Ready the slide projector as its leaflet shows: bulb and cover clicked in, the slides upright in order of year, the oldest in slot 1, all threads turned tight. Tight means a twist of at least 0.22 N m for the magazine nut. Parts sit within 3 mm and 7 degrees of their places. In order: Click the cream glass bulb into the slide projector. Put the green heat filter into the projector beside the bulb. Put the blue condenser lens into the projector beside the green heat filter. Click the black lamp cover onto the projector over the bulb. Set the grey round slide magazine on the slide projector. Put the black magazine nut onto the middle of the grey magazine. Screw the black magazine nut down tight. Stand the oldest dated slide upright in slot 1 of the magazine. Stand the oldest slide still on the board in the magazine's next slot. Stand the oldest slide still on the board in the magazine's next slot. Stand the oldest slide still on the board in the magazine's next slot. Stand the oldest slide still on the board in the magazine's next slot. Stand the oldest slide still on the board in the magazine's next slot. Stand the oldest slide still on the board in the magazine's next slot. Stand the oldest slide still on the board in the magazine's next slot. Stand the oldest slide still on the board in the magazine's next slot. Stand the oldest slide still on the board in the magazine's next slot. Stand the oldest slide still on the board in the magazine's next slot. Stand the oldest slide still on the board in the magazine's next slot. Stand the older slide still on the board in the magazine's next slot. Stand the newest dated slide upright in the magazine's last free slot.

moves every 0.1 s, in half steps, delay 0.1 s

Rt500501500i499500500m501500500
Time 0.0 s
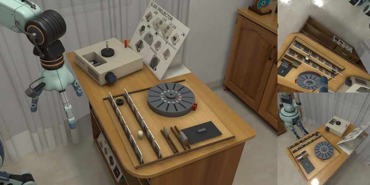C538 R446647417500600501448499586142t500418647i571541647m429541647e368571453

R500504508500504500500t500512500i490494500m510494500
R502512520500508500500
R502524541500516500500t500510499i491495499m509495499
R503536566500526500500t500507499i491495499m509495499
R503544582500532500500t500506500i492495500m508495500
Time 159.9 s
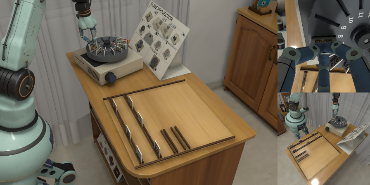C538 R442689592512599501599488511000t500493646i506503646m491506647e415585519

R508530506489500514500
R510530505493500510500
R505520503495500506500
hold
hold
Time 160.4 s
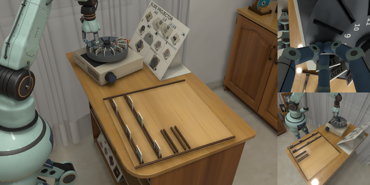C538 R444695593503600494599498511000t500493646i506503646m491506647e419590524

hold
R500504500t500505498i493496496m507495496
Rt500499500i499500500m501500500
Rt500498500i502501500m498501500
Rt500496500i504502500m497502500
R500502500t500494500i506504500m495503500
R500494500t500494500m495502499
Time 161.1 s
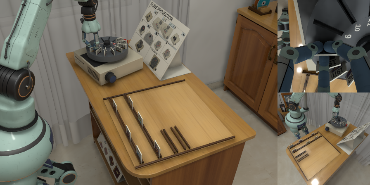C538 R444695594503600494599498511009t500489646i510505646m488508647e419591524

R500480500m499500500
R501466496
R512454476501494502500
R525450451501488502500t500499500i501501500m500500499
R538466429501482502500m499500500
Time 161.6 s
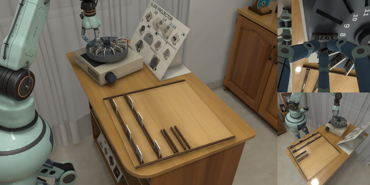C538 R447686588502600495599499515015t500485646i513507646m486508647e418586518

R544488414500478500500m499500500
R547506409498478501500
R547512409499478502500
R548514407499476502500
R548512407500476500500
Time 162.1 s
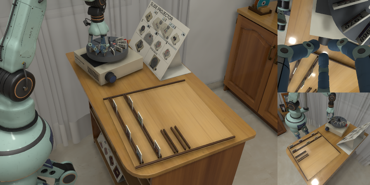C538 R459686564501600496593500536016t500484646i514508647m486508647e419579503

R546514407500476500500
R546514407498476501500
R548514409498478501500
R548514409498478501500
R546516407498476501500
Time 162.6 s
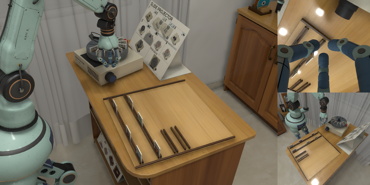C538 R472690539501600497583501555016t500484646i514508647m486508647e420576493

R546514407498476501500
R548514409500476500500
R548514407500476500500
R548514407500478500500
R546514407498478501500
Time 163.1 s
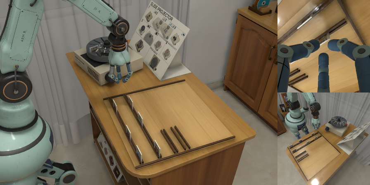C538 R485694514501600498569501572016t500484646i514508647m486508647e424576487

R547514409498476499500
R547514409498476499500
R548516407498476501500
R550516406500476500500
R548516409500476500500
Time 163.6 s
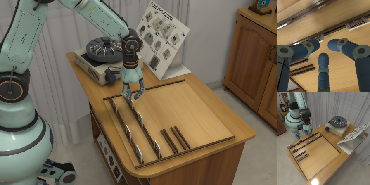C538 R497698489500600499551501586016t500484646i514508647m486508647e432578481

R548514409498476501500
R548514407498478501500
R548516407500478500500
R547516409499476498500
R547518409498476499500
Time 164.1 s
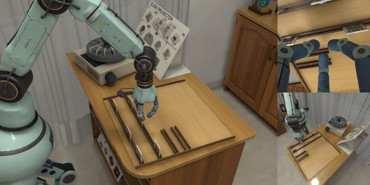C538 R510702464500600500531500595016t500484646i514508647m486508647e443585473

R545524412498478501500
R541530419500480500500
R530532445499486498500
R514528471498492499500
R505516490
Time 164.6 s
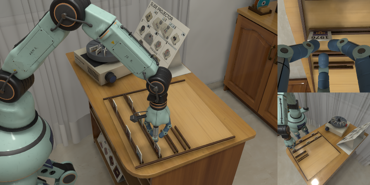C538 R519710447500600500516500599016t500484646i514508647m486508647e453593465

hold
hold
R500500500
R500502500
R498516499
R498530499502500501500t500505500i496498500m504498500
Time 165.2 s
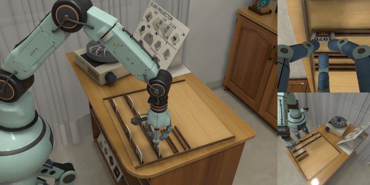C538 R520711447500600499516501599016t500484646i514508647m486508647e454594465

R499534498
R499530498t500505500i496497500m505498500
R500518500t500505500i496497500m505498500
R500506500t500505500i496497500m505497500
R500502500t500499500i495498500m500500499
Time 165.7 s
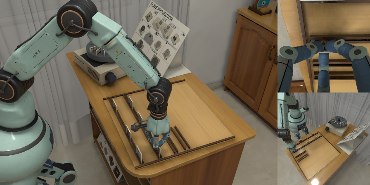C538 R519717446500600500516500599005t500490647i510505647m490506647e457597464

R498500501t500499500i494498500
R500486500t500505498i495498497m507495496
R499468504500498500500t500510496i491495493m513492494
R488450524500492500500t500513494i487493490m517490491
R474440547499488498500
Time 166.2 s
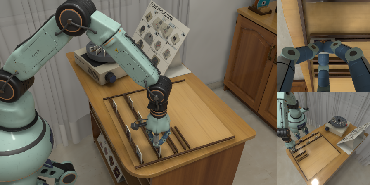C538 R519713447500600500515500599001t500492647i507503646m491505647e453593465

R462446569499482498500
R456460586502478499500t500510494
R455470590502476499500
R453476591502476499500
R452480593502476499500
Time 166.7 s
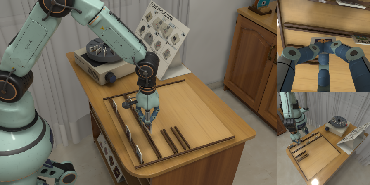C538 R508701468502600501496500600000t500493646i506503646m491505647e439582475

R453480595502476499500
R454480593504476499500
R454480593504476499500
R453480591502476499500
R452480593502476499500
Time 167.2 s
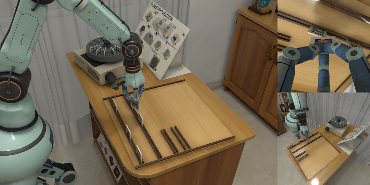C538 R495696493503600502474499597000t500493646i506503646m491505647e426576482

R452482593502476499500
R452480593503476497500
R452480593503474497500i487494492m515490490
R454480593502476499500
R454480593502476499500
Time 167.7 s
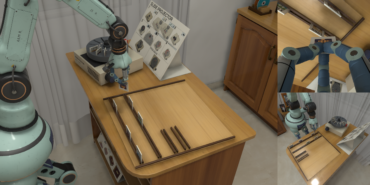C538 R482690518505600504452499588000t500493646i506503646m491505647e418573485

R454480593501476498500
R454480593501476498500
R454480593502476499500
R453480595502476499500
R454482593501476498500
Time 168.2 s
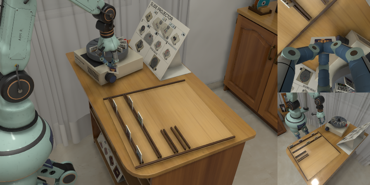C538 R469685543507600505434501575000t500493646i506503646m491505647e415573489

R452482593501476498500
R452480593501476498500
R452482593501476498500
R455482594501476498500
R454484593501476498500
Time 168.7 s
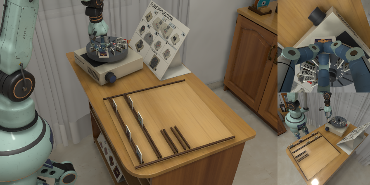C538 R456680568508599506419503558000t500493646i506503646m491505647e415575498

R454486593501476498500i488495493m516490490
R452488593501474498500
R452494591501476498500
R458514583501478498500
R466532568501482498500
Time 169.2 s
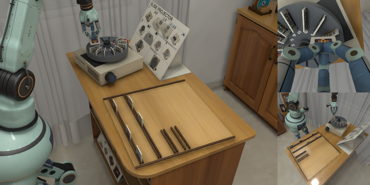C538 R443677593510599508408506539000t500493646i506503646m491505647e414581513

R481538541502490499500
R494536514
R499522498
R501508498
hold
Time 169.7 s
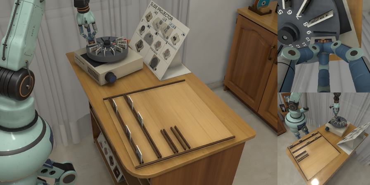C538 R440685600510599509406506533000t500493646i506503646m491505647e414585518

hold
R501508498502502499500
R500516494504506501500
R496518495
R495514497501502502500
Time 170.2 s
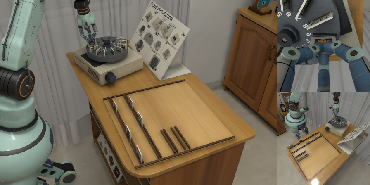C538 R440687599510599511407505535000t500493646i506503646m491505647e414584518

R500518500498500507500
R506524500498500513500
R511530501497500518500
R509530504498500515500
R505520503t501510495i488496493m516489489
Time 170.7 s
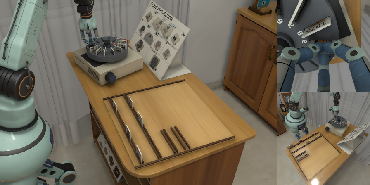C538 R441693599500600509407496536000t500493646i506503646m491505647e418589522

hold
hold
hold
Rt501507496i491497495m512491492
R502506499t500502499i497499499m504497498
Rt500499500i501500500m499500500
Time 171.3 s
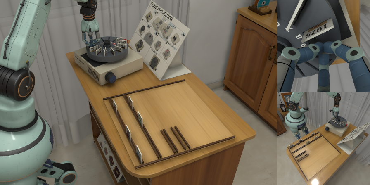C538 R441695600498600509407495535001t500493646i507503646m491506647e419589522

Rt500497500i503502500m497501500
R500502500t500495500i504503500m496502500
R500494500t500493500i505504500m496502499
R500478500t500495500
R501464496m499500500
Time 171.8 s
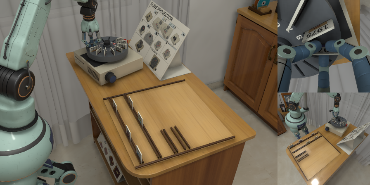C538 R441693600498600509407495536013t500485646i512507646m486508646e418588521

R509454472498506501500
R520450446498514501500t500499500i502501500
R531466420499520502500
R535490406497522503500
R538506401496524501500
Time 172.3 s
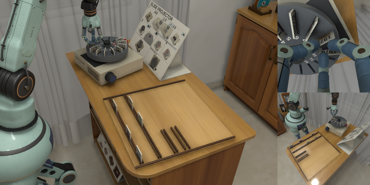C538 R447684584498600508412494548016t500484646i514508646m486508647e417580508

R537512400496524501500m500501500
R538514401496524501500
R538514401496524501500
R538514401496524501500
R537514400496524501500
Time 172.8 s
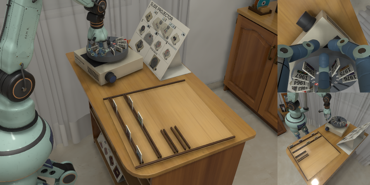C538 R458688557498600507426494566017t500484646i514508646m486508647e417575495

R536514402496524501500
R538516401496524499500
R538516401496524499500
R538514401496526501500
R537514400496526501500
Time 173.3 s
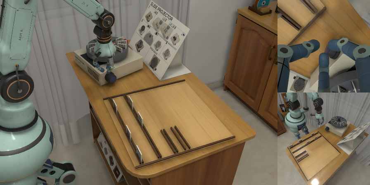C538 R468692530498600505443495582017t500484646i514508646m486508647e416573486

R538514401496524499500
R538514401496524499500
R537514400496524499500
R538514401496524499500
R540516401496524499500
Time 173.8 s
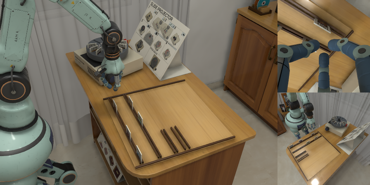C538 R478695503499600504463496593017t500484646i514508646m486509647e418573482

R540516401496524501500
R540514401498524501500
R540514401496524499500
R538516401496524499500
R540516401496524499500
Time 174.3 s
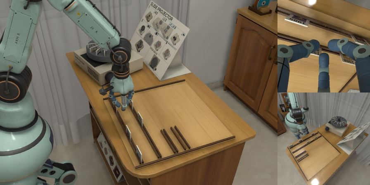C538 R488699476499600503485497599017t500484646i514508646m486509647e427576477

R540514401496524499500
R540516401496524499500
R540518401496524499500
R539524403498524499500
R535530413498522499500
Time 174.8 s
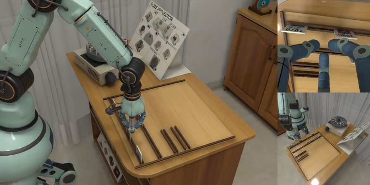C538 R498704449499600501508499600017t500484646i514508646m486509647e438582468

R526532438498516499500
R515528466498508499500
R507518488
hold
R500500500
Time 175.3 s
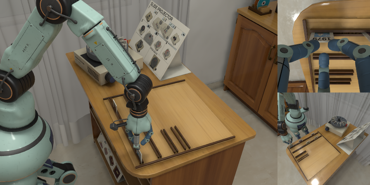C538 R502710440500600500516500599017t500484646i514508646m486509647e444586463

hold
R500502500
R499516496
R500532494498502501500t500504500i496498500m504497500
R501536496
R499530498t500504500i496498500m505497500
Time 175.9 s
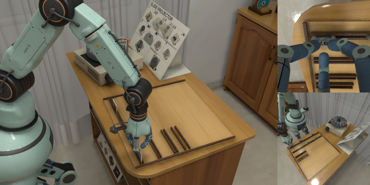C538 R502715439500600499516501599011t500487646i512507647m489507647e447588462

R500518500t500504500i496498500m505497499
Rt500504500i496498500m505497499
R500502500t500499500i496498500m500500499
R500498500i495497500
R500484500i494497500
